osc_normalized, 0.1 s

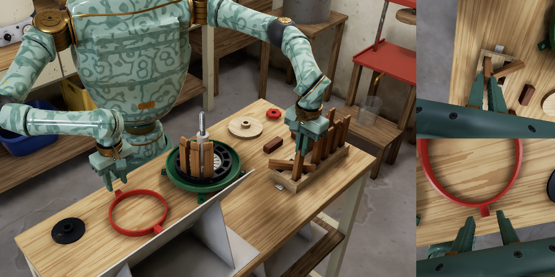R 455 -181 58, 0 0 -100, 35 -94 0, 38. L 621 319 145, 0 0 -100, -94 -35 0, 9. Base. Camera 1391 -283 921, -73 30 -61, 39 92 -1

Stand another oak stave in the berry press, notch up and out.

[0.000, 0.000, 0.000, 0.000, 0.000, 0.000, 0.31, 0.000, -0.004, 0.057, 0.000, 0.000, 0.000, 1.00, 0.000, 0.000, 0.000]
